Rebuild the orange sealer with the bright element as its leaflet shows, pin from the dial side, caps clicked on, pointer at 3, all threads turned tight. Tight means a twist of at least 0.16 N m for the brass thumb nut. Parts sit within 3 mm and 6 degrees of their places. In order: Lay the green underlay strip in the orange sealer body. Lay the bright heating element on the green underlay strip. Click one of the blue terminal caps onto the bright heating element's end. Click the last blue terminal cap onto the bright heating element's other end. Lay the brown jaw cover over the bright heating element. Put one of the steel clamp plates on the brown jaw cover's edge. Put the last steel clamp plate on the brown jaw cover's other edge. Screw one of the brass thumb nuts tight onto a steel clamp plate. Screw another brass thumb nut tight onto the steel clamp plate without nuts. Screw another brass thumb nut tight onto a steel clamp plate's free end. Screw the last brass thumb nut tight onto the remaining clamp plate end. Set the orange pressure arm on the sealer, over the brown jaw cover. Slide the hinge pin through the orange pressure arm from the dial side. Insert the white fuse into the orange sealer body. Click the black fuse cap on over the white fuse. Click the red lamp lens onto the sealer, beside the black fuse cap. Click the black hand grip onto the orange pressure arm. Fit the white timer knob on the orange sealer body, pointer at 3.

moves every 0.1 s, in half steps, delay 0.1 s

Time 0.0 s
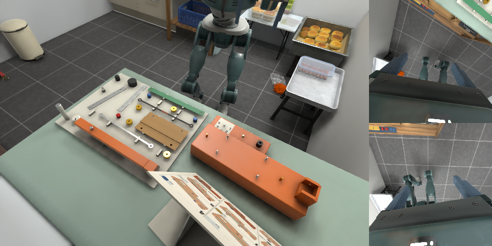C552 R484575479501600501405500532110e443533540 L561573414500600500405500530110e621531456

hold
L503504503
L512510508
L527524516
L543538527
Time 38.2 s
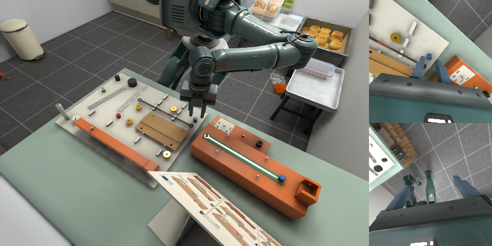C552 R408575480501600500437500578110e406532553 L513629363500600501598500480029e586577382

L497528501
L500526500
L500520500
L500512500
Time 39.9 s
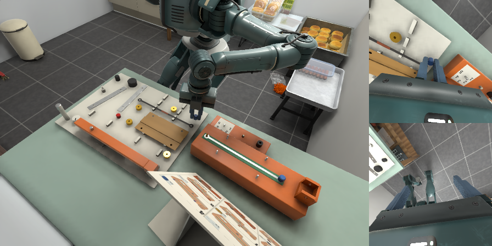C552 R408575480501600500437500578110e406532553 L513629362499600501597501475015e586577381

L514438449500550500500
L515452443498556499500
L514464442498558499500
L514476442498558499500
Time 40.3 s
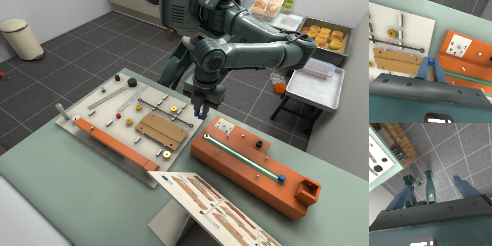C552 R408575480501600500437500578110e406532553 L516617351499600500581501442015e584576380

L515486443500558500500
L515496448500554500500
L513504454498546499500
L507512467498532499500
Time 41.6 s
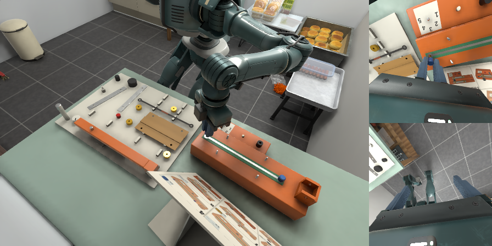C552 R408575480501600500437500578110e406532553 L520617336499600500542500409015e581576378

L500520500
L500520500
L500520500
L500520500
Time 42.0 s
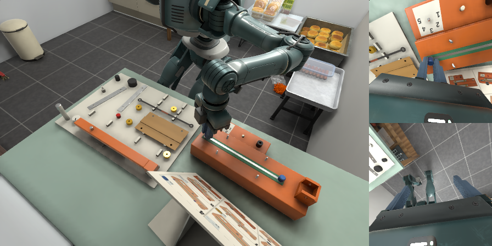C552 R408575480501600500437500578110e406532553 L520621337498600500542500409015e582577379

L500524500
L500528500
hold
hold
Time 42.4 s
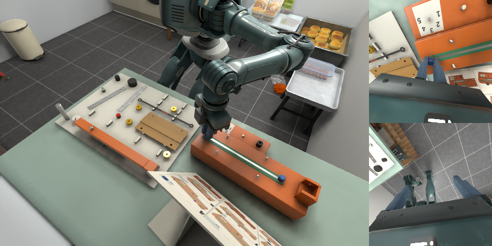C552 R408575480501600500437501578110e406532553 L520622337498600499542500409015e583577379

L500512500
L500502500
L500498500
hold
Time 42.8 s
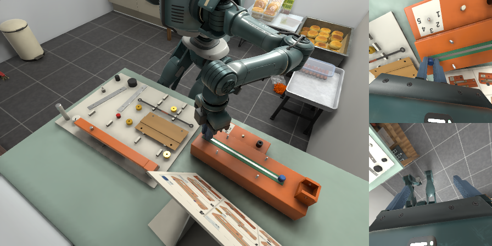C552 R408575480501600500437500578110e406533553 L520622337498600500542500409015e582577379

hold
hold
L498498499500500500511
hold
hold
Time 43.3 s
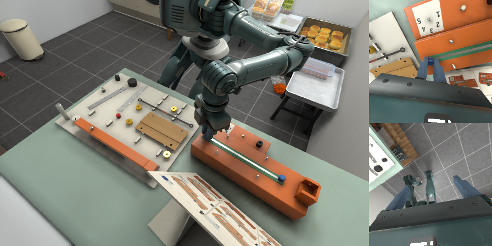C552 R408575479501600500437500578110e406532553 L520622337499600500542500409015e582577379

hold
L502498501
L502490501
L499478502500502500500
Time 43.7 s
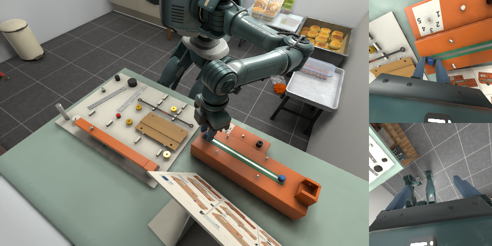C552 R408575479501600500437500578110e406532553 L520621337499600500542500409026e582577378

L485460505500510500500
L469450511500522500500
L444460521500542500500
L424480529500560500514e449496472
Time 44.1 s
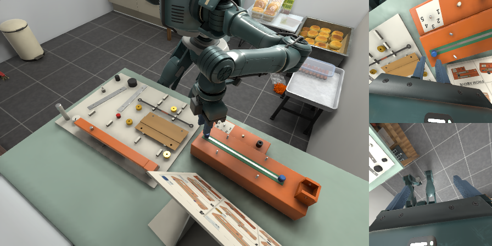C552 R408575480501600500437500578110e406532553 L515613338498600500532500405026e580576377

Re499498502 L412502533500570500500e445494471
L411520535500570500500
L414534533500566500500
L418544530500562500500
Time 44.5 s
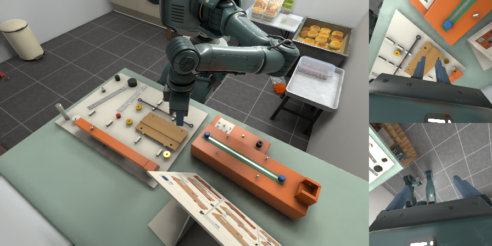C552 R408575480501600500437500578110e406532553 L497614345499600500482500402026e569576371

L430550526500552500500
L446550520500540500500
L469542511500524500500
L488528504500512500500
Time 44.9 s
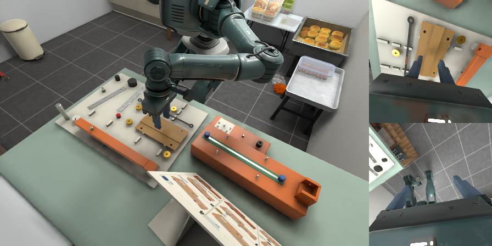C552 R408575480501600500437500578110e406532553 L484624351499600500449500414040e558579367

L497514501
hold
hold
hold
L502506501
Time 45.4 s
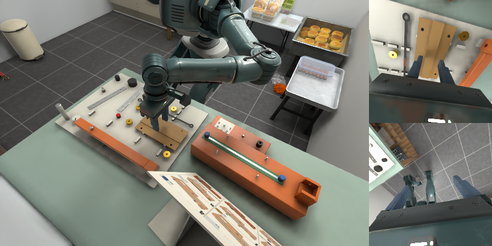C552 R408575480501600500437500578110e406532553 L483627351499600500447500415040e557580367

L501514503
L502524501
L500528500
L500526500
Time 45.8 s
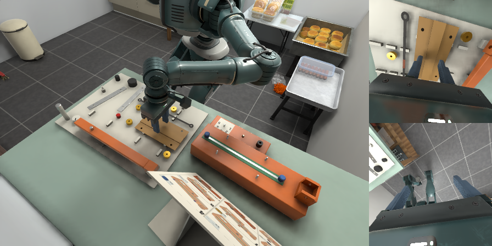C552 R408575480501600500437500578110e406532553 L483630351499600501447500415040e557581367

L500518500
L500510500
L500506500
hold
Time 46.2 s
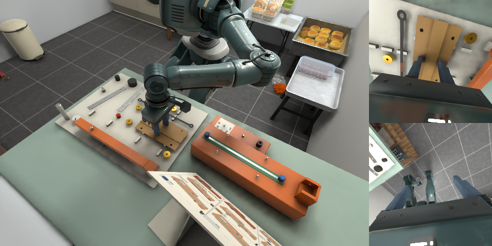C552 R408575480501600500437500578110e406532553 L483634351499600500447500415040e557582367

hold
L500500500500500500483
hold
hold
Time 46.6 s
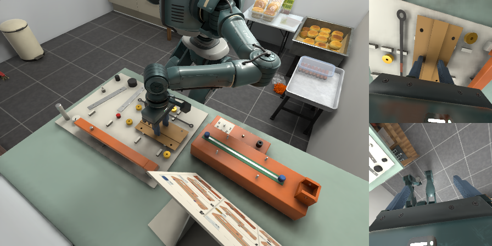C552 R408575480501600500437500578110e406532553 L483634351499600500447500415033e557582367

hold
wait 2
L500486500500500500496
L501470498
L510444495
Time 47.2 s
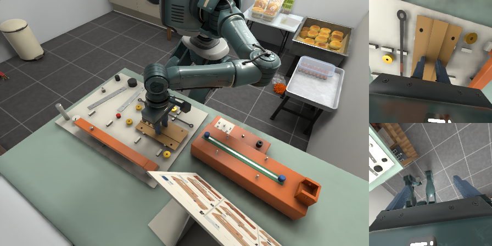C552 R408575479501600500437500578110e406532553 L483633351499600500447500415027e557582367

L525426487
L547418476
L568426465500502500500
L581440460500504500500
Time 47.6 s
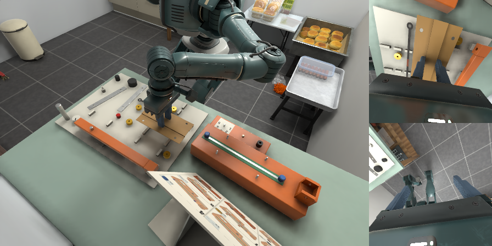C552 R408575480501600500437500578110e406532553 L489619348499600500447500415027e560578368

L589456455500504500500
L594470451
L596482451500502500500
L598492452501504498500
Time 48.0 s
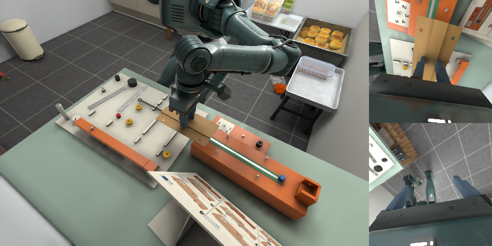C552 R408575480501600500437500578110e406532553 L507609339498600500445499417027e571576372

L599500450501504498500
L598510449500504500500
L595518452
L586530456498502499500
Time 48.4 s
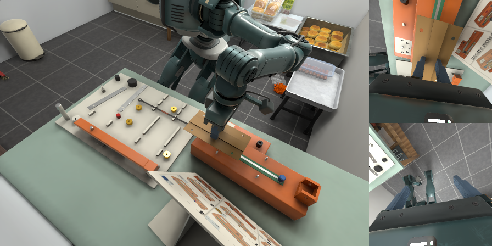C552 R408575480501600500437500578110e406532553 L527609328498600501442500418027e580576377

L572536463
L548536474499502497500
L525530487500504500500
L508518495
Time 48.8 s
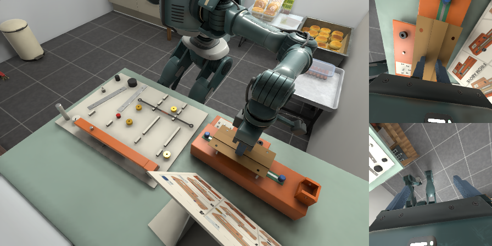C552 R408575479501600500437500578110e406532553 L543615320499600500441500419027e585575380

L501504498500500500500
hold
hold
L499500502
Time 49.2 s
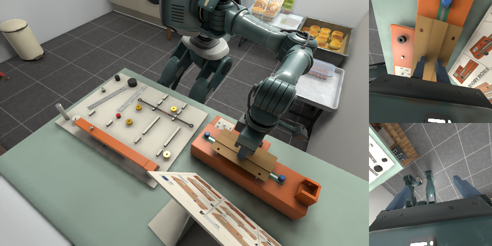C552 R408575480501600500437500578110e406532553 L544618319499600501441500420027e585575381

hold
L500502500498500499500
L498502499497500501500
L497506498496500502500
L498508499497500501500
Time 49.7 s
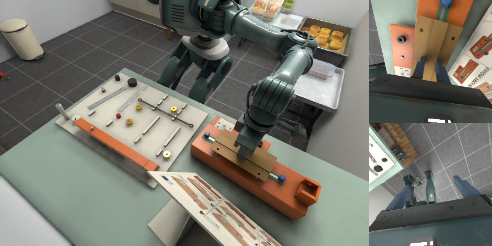C552 R408575479501600500437500578110e406532553 L543618319499600499441499420027e586575381

L500510500
L500512500
L500512500
L500512500
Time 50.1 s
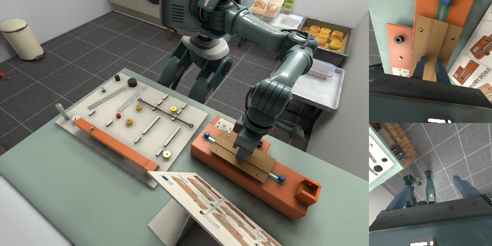C552 R408575480501600500437500578110e406532553 L543620319498600498441498420027e586575381

L500510500
L500510500
L500512500
hold
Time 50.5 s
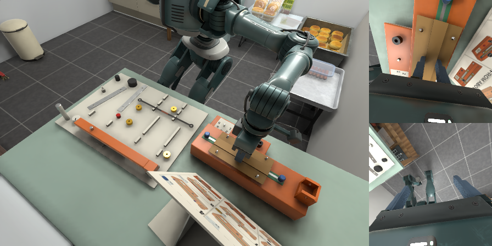C552 R408575479501600500437500578110e406532553 L543623319498600498441498420027e586575382

hold
L500502500500500500510
hold
hold
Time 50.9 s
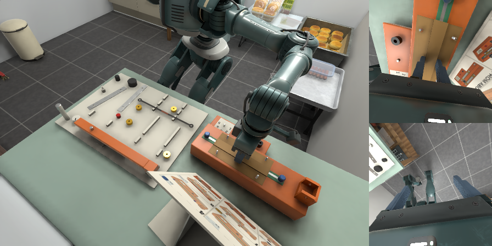C552 R408575480501600500437500578110e406532553 L543623319498600499441498420032e586575382

hold
hold
L499494502
L498482503500502500500
L481466514500508500500
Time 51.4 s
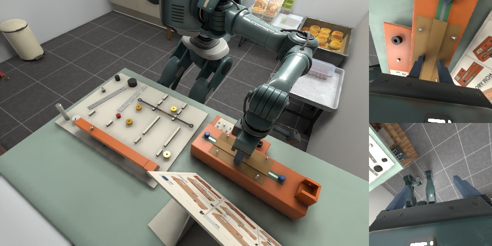C552 R408575479501600500437500578110e406532553 L543623319498600499440498420037e586576382

L460454529500518500495
L441456543500526500500
L433466552500530500500
L427478557500532500500
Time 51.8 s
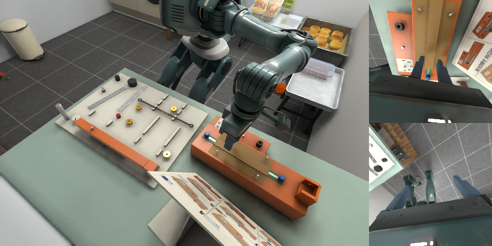C552 R408575480501600500437500578110e406532553 L534614326498600499429498429032e585575381

L424486558501532498500
L424492558501534498500
L424494558500536500500
L426498559500534500500
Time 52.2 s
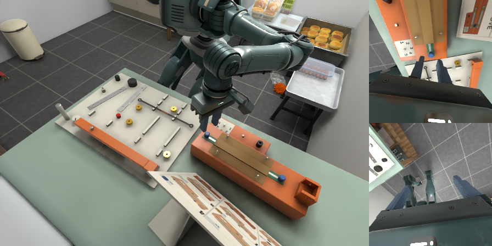C552 R408575479501600500437500578110e406532553 L518611339499600499414498449032e581576378

L426500559500534500500
L426504559502532501500
L424506558502532501500e454504475
L424508558503532499500e450502475
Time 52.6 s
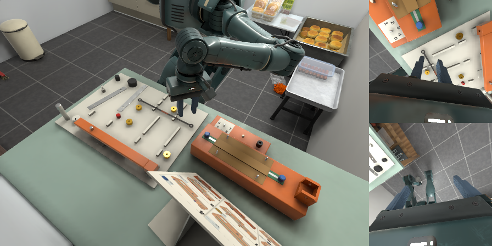C552 R408575480501600500437500578110e406532553 L503611352499600499404498471032e574577373

L424508558502534501500e440504475
L426510559500534500500e439504477
L426512559500534500500
L426514559500534500500
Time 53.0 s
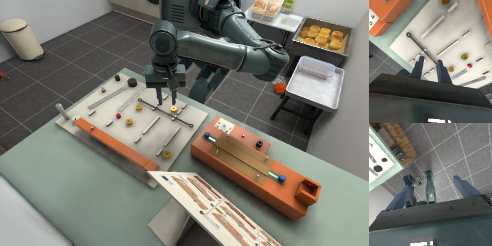C552 R408575480501600500437500578110e406532553 L487613364499600499400499496032e562578368

L426518559502534501500
L427520557500532500500
L427522557500532500500
L426524559501532498500
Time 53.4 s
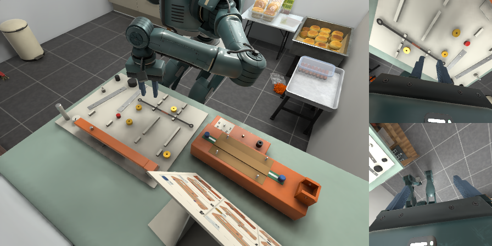C552 R408575479501600500437500578110e406532553 L471617377499600499402500520032e546580365

L425528556503534499500
L429536554502532501500
L440542549500528500500
L457540537500520500500
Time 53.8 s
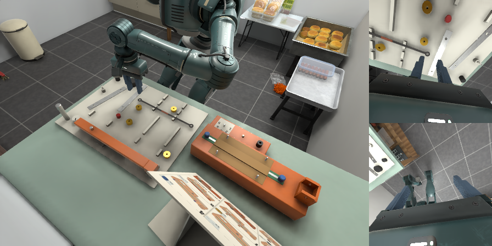C552 R408575480501600500437500578110e406532553 L456624389500600500410500543032e528583365

L475532520500510500500
L490518505499504502500
hold
hold
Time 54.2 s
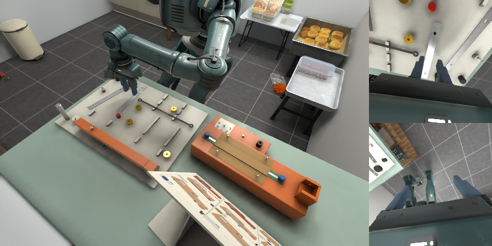C552 R408575479501600500437500578110e406532553 L451629393500600500413500549032e521586367

hold
L506508499503498499500
L508516498
L507524497
L503528499
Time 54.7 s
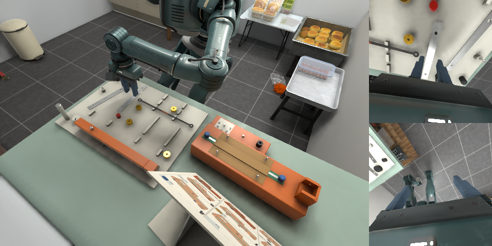C552 R408575480501600500437500578110e406532553 L452631392500600501413500549032e522587367

L500526500
L500520500
L500512500
hold
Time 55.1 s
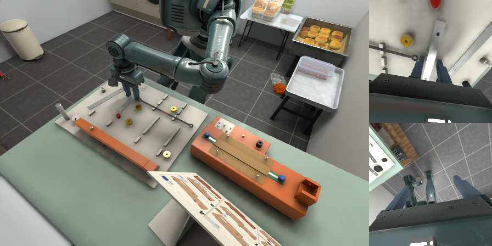C552 R408575480501600500437500578110e406532553 L452636392500600501413500549032e523589367

hold
L500502500500500500484
hold
hold
